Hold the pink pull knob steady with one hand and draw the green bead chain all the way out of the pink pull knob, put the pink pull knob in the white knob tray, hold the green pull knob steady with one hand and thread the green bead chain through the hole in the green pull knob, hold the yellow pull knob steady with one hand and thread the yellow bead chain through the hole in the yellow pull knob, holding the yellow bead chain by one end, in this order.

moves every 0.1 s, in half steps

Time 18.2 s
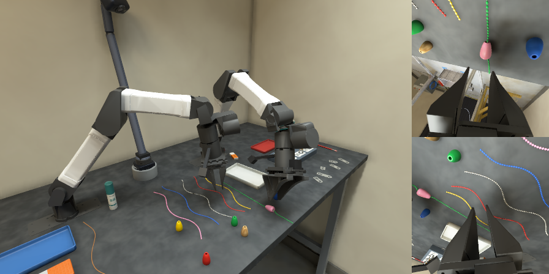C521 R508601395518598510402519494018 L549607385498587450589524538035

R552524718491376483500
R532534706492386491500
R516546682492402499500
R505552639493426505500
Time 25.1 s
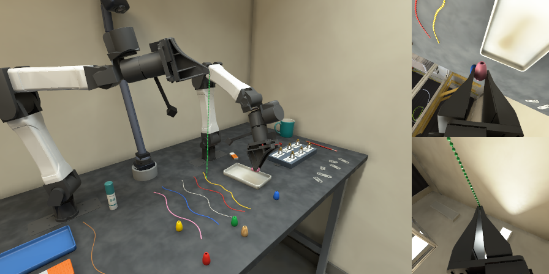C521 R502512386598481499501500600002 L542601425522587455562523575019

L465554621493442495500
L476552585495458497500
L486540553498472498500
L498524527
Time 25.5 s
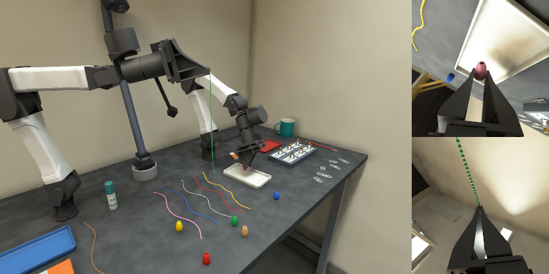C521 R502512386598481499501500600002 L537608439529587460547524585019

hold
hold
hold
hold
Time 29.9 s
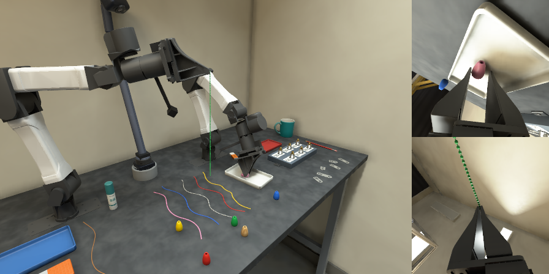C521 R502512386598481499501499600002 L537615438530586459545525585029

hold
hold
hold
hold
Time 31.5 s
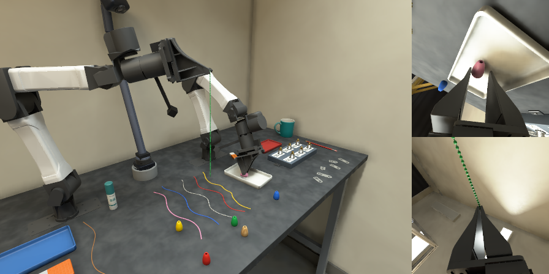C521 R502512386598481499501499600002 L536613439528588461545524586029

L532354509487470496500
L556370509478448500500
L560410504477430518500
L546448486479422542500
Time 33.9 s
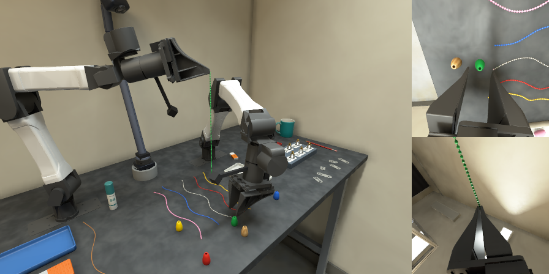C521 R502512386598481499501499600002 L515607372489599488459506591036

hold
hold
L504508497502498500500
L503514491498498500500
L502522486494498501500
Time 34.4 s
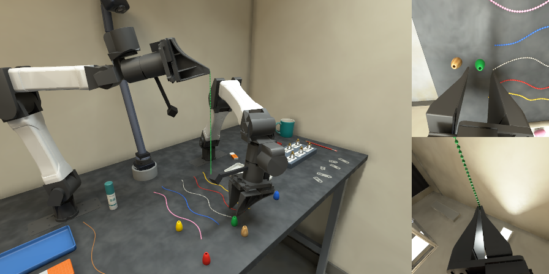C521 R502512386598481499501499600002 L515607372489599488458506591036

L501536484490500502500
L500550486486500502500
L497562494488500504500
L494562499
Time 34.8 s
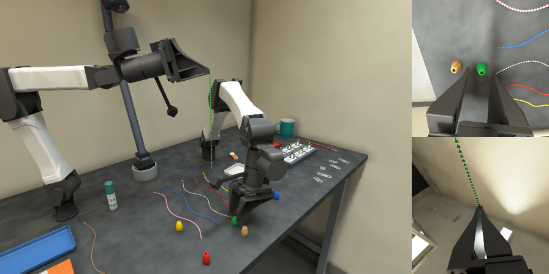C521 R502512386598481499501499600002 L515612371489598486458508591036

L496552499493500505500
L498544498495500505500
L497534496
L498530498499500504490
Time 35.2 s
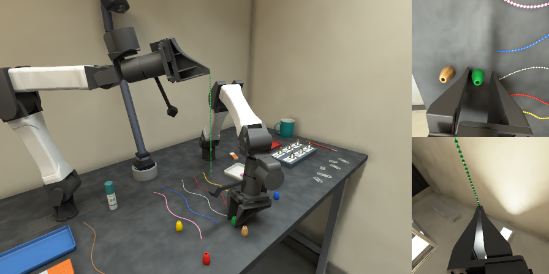C521 R502512386598481499501499600002 L515618372488598485458509590036

L496530503
L500528498
hold
L500528498500500502491
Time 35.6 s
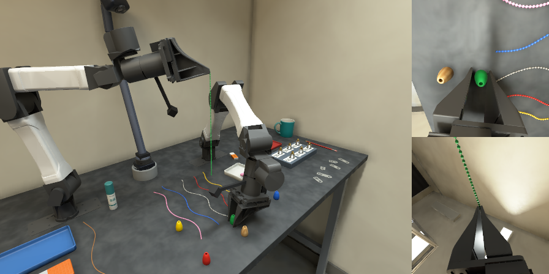C521 R502512386598481499501499600002 L514618373487598485458508591026

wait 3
L503526493498500500497
hold
hold
L502486498
L500442500496502503500
L499386508494510501500
L499334516491518497500
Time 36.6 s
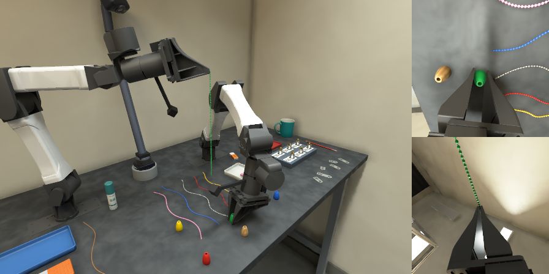C521 R502512386598481499501499600002 L514616374485598487459506591019

L496328527493540493500
L493348544496558490500
L484388565502560489500
L475438583511552490500
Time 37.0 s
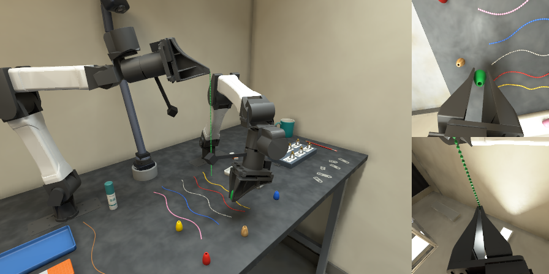C521 R502512386598481499501499600002 L514596374487598483476513596019

L473474583515536491500
L479486566511520494500
L482488548505510495500
hold
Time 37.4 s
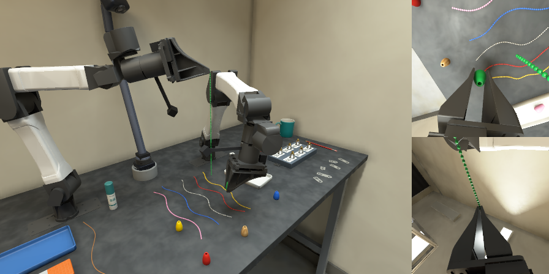C521 R502512386598481499501499600002 L511595383487599490486508599019

hold
hold
R503484493 L496494503497500496500
L492496501495498495500
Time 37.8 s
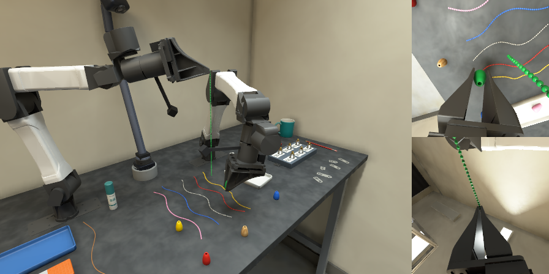C521 R502512386598481499501499600002 L510595384487599491486507599019

R503482493501504494500 L472502505
R503480493 L453508512
L435514523497500496500
R503482495 L426516530
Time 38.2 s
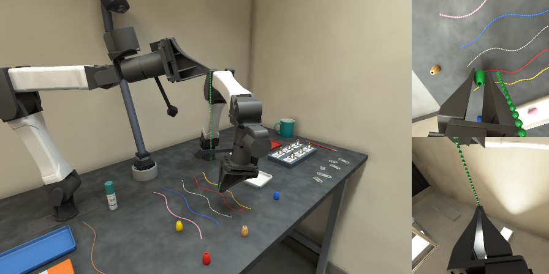C521 R502512386598481498502499600002 L504598386487599493487506599019

R503490495502502498500 L430516532497502496500
R503500493500502502500 L444514530497500496500
R503514493501502508500 L462508518497500496500
R505524493502502512500 L479500510
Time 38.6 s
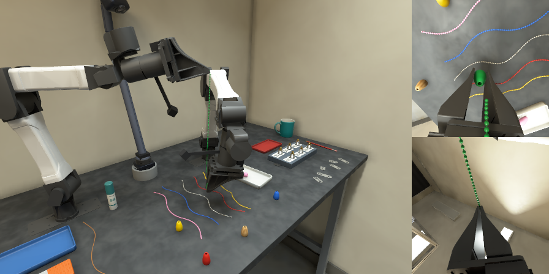C521 R502512386598481498502499600002 L496601391486599495489503599019

R505526495502502514500 L492496501495498497500
hold
hold
R505512495
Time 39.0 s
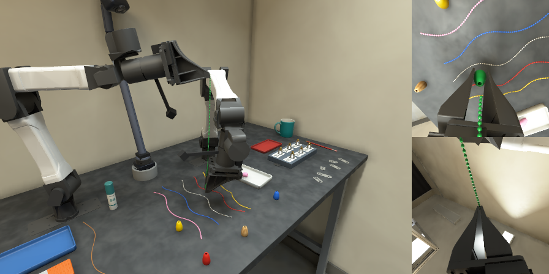C521 R502514386599485498502499600002 L495601391487599495489504599019

hold
L500492502
hold
hold
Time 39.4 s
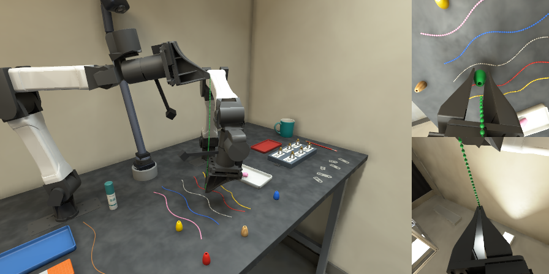C521 R502515386599486498502499600002 L495601391487599495489504599019

hold
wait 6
R503506495501502504500 L501494506499500496500
R501510496 L502498510501500496500
R502516498501500508500 L502500512503500495500
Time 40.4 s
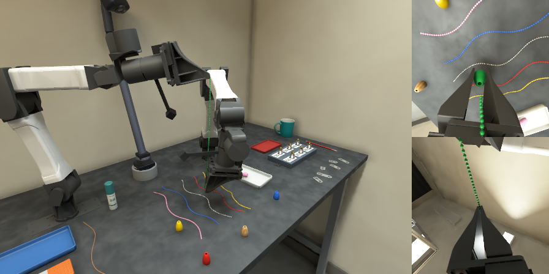C521 R502515386599486498502500600002 L495601391487599495489504599019

R500524498500500510500
R500528500500500512500 L502500510503502495500
R500528500500500512500 L500502510
R500526500
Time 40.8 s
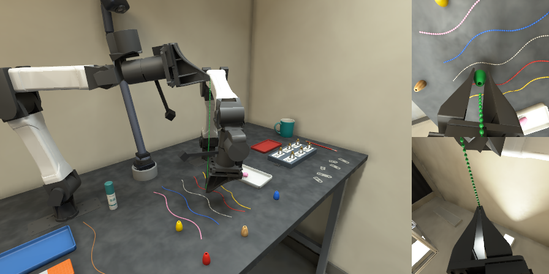C521 R502516386599488498502500600002 L496602391488599495489503599019

hold
hold
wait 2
R500526498500502512500
R498536498501502516500
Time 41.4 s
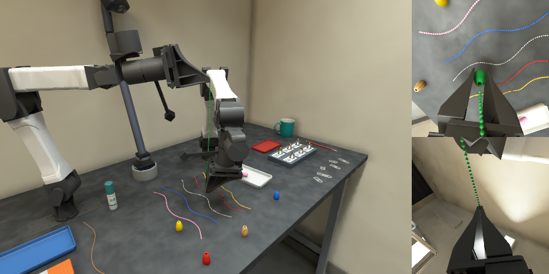C521 R502517386599490499501500600002 L496602391488599495489503599019

R498538498501502518500
R498536498
R498532498500502514500
R498526498
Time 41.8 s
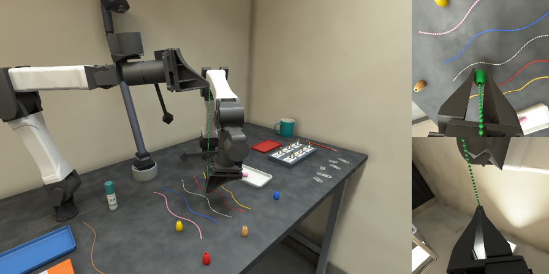C521 R501521386600495498502500600002 L496602391488599495489503599019

R498526498502502512500
R497526496
R495530497500502514500
R495534497500500514500
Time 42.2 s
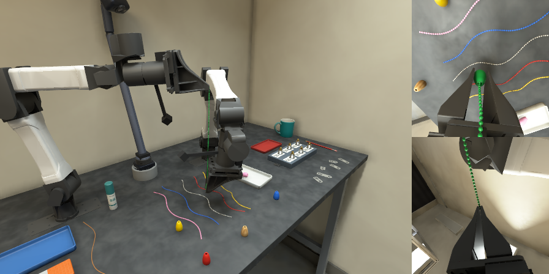C521 R501522386600497498502500600002 L496602391488599495489503599019

R493542497501500518500
R491550497502500522500
R494564499503500528500
R494578499502500534500
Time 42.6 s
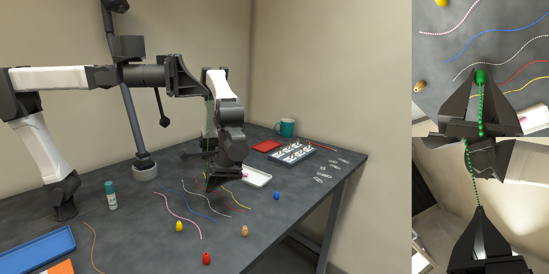C521 R500526386600503498502500600002 L496602391488599495489503599019

R492592499503502540500
R488606498504502546500
R484618499504502550500
R477624498505502554500
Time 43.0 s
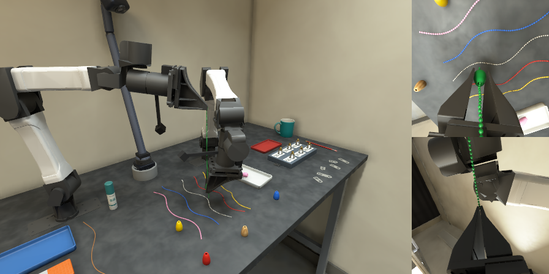C521 R499537386598519498502500600002 L496602391488599495489503599019

R471622499505502552500
R469618499504502548500
R475600498503502540500
R480580499
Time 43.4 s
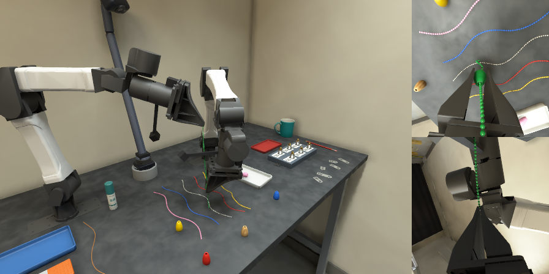C521 R497548386594534498502500600002 L496602391488599495489503599019

hold
hold
hold
hold
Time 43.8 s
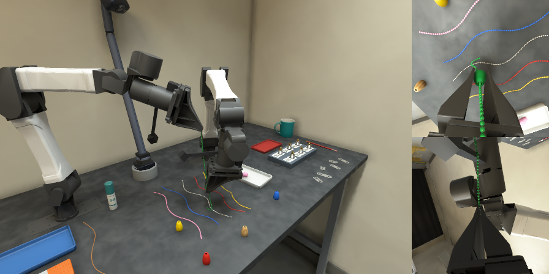C521 R496550386592538498502500600002 L496602391488599495489503599019

R495534497502502512500
hold
hold
hold
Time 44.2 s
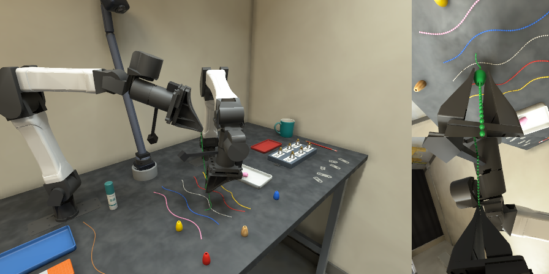C521 R496551386592539498502500600002 L496602391488599495489503599019

hold
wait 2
R484528503499500508500 L509502507500498488500
R467534511498500511500 L517508507498498476500
R437566535495494519500 L528518508497498456500
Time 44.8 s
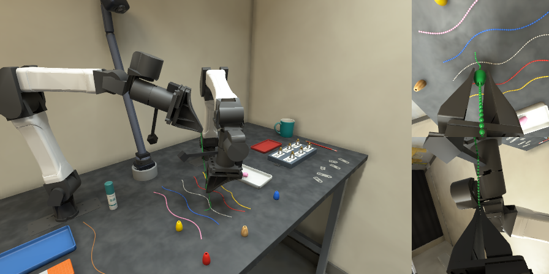C521 R495552386592539499501500600002 L496602391490599496489503599019

R402602559493488530500 L536528508496500438500
R374638584492480538500 L536532512493502420500
R356668599493476546500 L536536512493504410500
R351694602492474552500 L534546519495506406500
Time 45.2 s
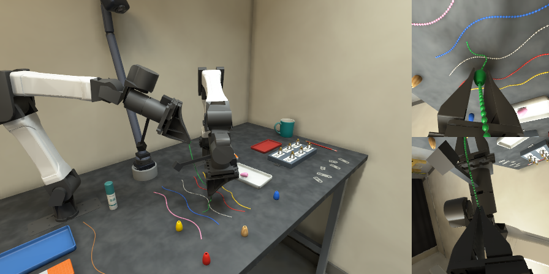C521 R484565395587549505493503600002 L497607394513599497493504600019

R353710601493474558500 L530554521499508407500
R366718597493470558500 L526554520500508417500
R387714588495468558500 L523550516501506431500
R417698562495470554500 L518546511502504451500
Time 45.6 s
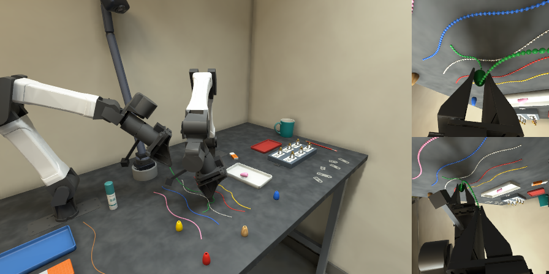C521 R465592409570570514477503597002 L497613398545589496501503600019

R448680539496472547500 L515544508503502467500
R471640521496478537500 L513534506
R486592511498484523508 L511526502502500488503
R497550507 L511526506
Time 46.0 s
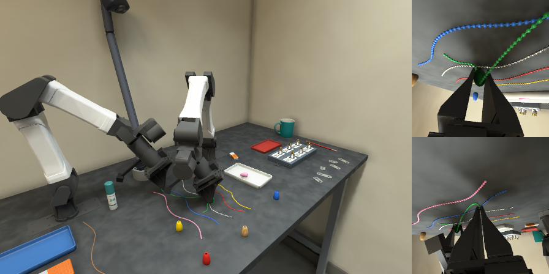C521 R457615413550585517468500595011 L498617398555583496503503600022

R503522504502492502505 L509526507503498493512
hold
R500510500
hold
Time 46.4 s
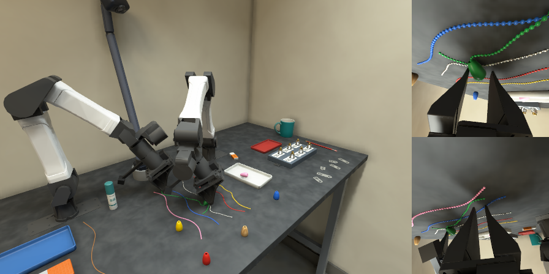C521 R458616413550585519466499594016 L499617398556583496503503600034

L505524507
hold
hold
hold
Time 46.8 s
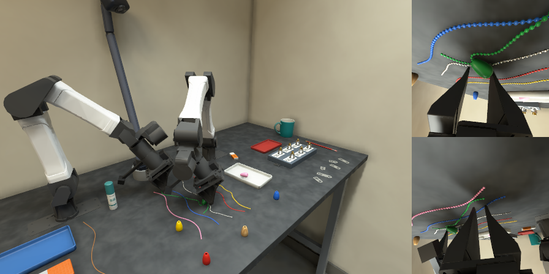C521 R458616414550585519465499594016 L499617398556583496502503600034

hold
hold
hold
hold
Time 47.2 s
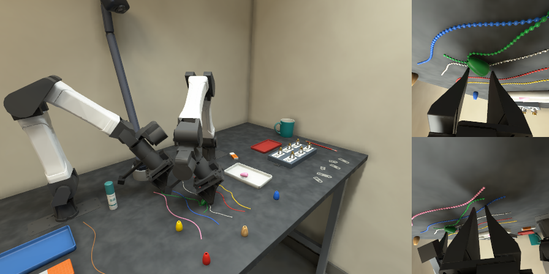C521 R458616414550585519465499594016 L499617398556583496502503600034

hold
hold
hold
hold
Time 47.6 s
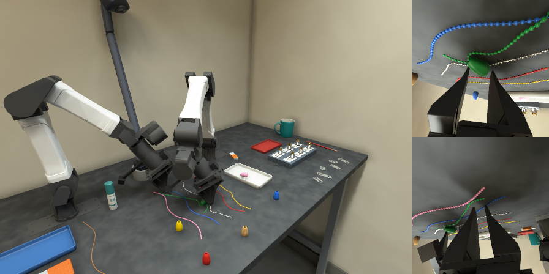C521 R458616414550585519465499594016 L499617398556583496502503600034

hold
hold
hold
hold
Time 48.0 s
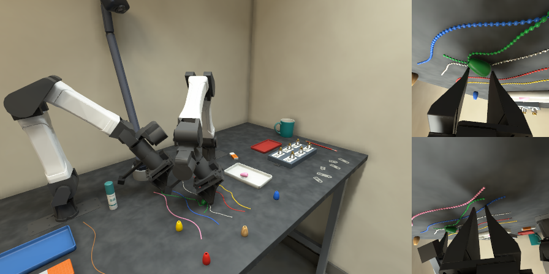C521 R458616414550585519465499594016 L499617398556583496502503600034

hold
hold
hold
L505524507506500497500
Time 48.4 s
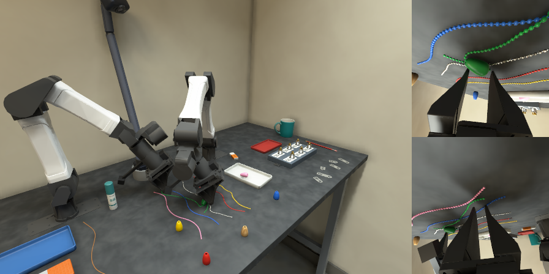C521 R458616414550585519465499594016 L499617398556583496502503600034

hold
hold
hold
hold
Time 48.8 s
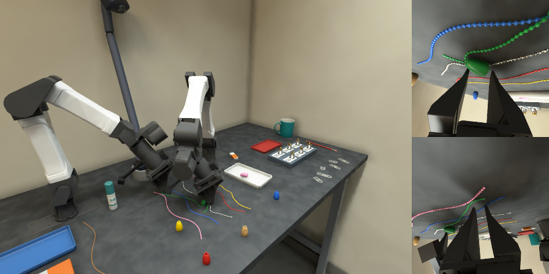C521 R458616414550585519465499594016 L499617398556583496502503600034

hold
R493482495499500504500 L505486507499500496500
R489450496 L505446505493500497500
R493416495 L503408506490504500500
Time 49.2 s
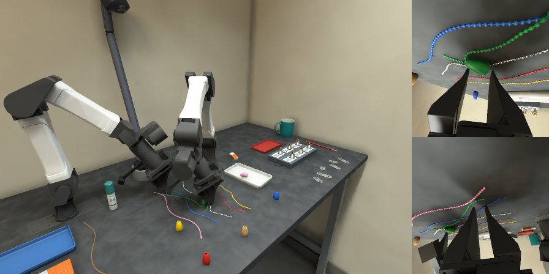C521 R458617413549585519465499594016 L499617398556583496502503600034

R500384498500500500500 L505378503491512506500
R512382502503500491500 L509390494505526519500
R511410502505502493500 L519422481524544537492
R493460497505512507500 L544468472542564556500
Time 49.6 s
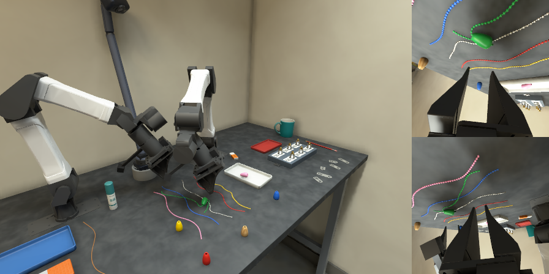C521 R460602414553583520465499594016 L500604397553584491507506600033

R482500489508526525500 L574504470554580570486
R491514473517552542500 L608524468549592575500
R509512456525580555500 L628530467537596577500
R528506437531606562500 L630530475522586569500
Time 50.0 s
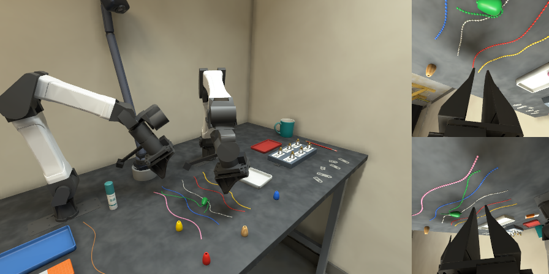C521 R459602412546587516478493597016 L515604391528596497531494595019

R538500423535622563500 L617530485512570559500
R539494415537632563500 L582528493507550541500
R535494407537636563500 L547528500507532527500
R532496401537640563500 L515522504
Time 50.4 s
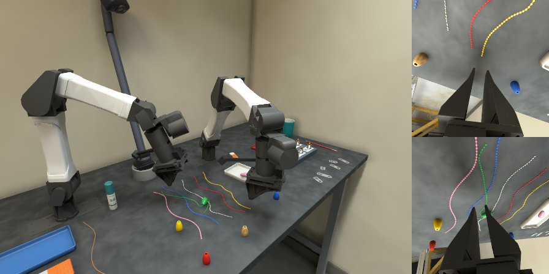C521 R468602400531595509531481593016 L532608389508600497552499586019

R531498395537640563510
R530504388534642561500
R529510382534638559514 L497504496501504506500
R522522387530624556500
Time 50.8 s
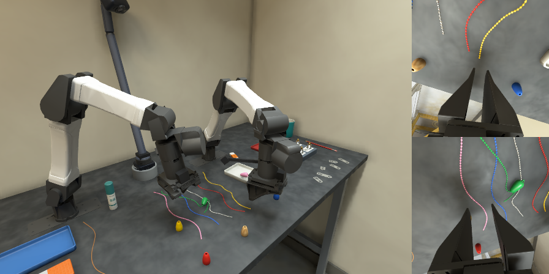C521 R475602383514599509581483556036 L532609389504600498556499583019

R514532400525604553500
R506534428519574541500
R503530457
R501520480
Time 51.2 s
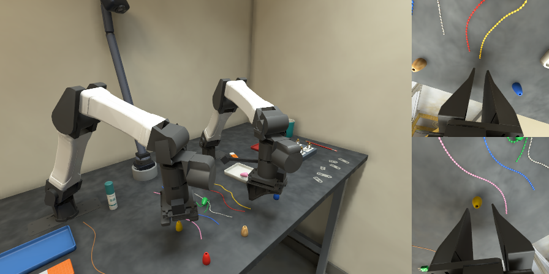C521 R477607370500599514598497519036 L532608389504600498556500583019

hold
hold
hold
R505512503504504501500 L498508488496502501500
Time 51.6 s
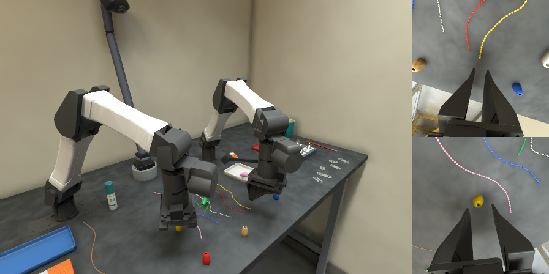C521 R477608369497599516599500514036 L532608389504600498556500583019

R503522506506504499500 L501512484493500497500
R499542508510502500500 L501522482489500494500
R494562513514500500500 L501532484486498490500
R488572514517500503500 L497544494488498490500
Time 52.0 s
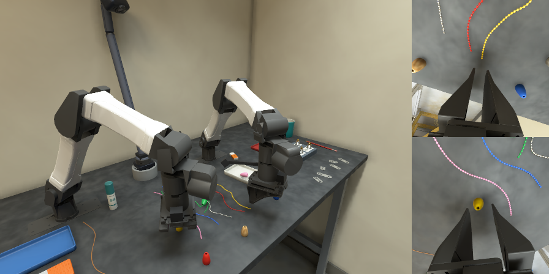C521 R477610370498598518599499514036 L532612388505600496556500583019

R487574510515498504500 L494542501
R491562506513498504500 L494534499490498491500
R496548503 L497528496495498493500
R498534502 L500528498499498496500
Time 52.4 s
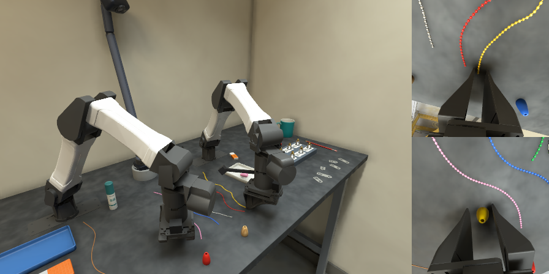C521 R475617371496597522599501514036 L530619390506600496556500583019

R498528502 L500530502504498497500
R496524503504500501500 L499530506
R494524503505500503490 L499532506506498499500
L497534509
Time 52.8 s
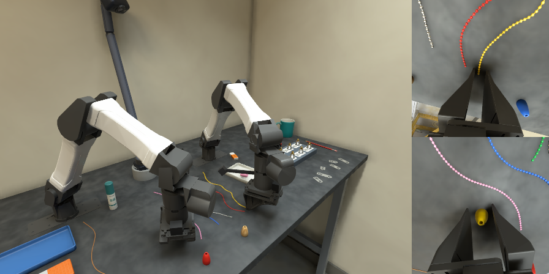C521 R476618371497597522599500515027 L530619390506600496556500583018

L497536509508498499500
R494520503505500503491 L497536509508498499488
hold
L500536514510500498500
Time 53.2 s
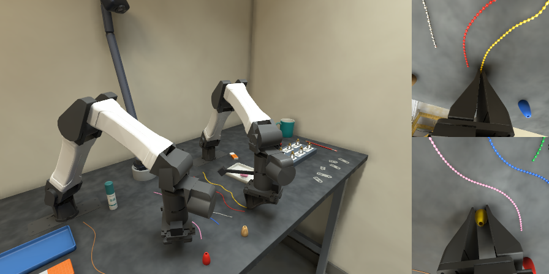C521 R476618371496597522599500515019 L530619390506600495555501583003

L501536516510500498497
R494518503505500503497
L501536516510500498506
hold
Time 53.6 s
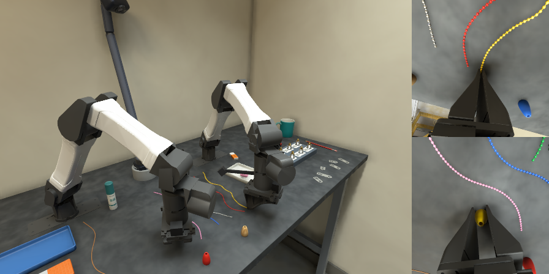C521 R476618371497597523599500515019 L530619389506600495555501583003

hold
R500500500500500500500 L500500500500500500500
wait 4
R494474503501500496500 L496480503
R491444506502500488500 L491454508500504498500
R491400508500500478500 L475420522496510499500
R493358507498500466500 L456382540487520496500
R503344506498504462500 L428340554466536489500
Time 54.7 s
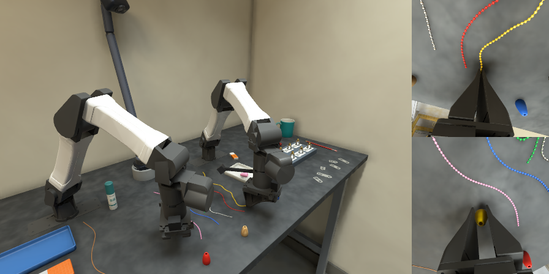C521 R476612372501598522599495515019 L529616391505600496556500583003

R509358505501508467500 L399312575442554481500
R511406508506514485500 L376302598425568476500
R518452511510516500500 L366306607412580472500
R522482513512520510500 L366314609404586469500
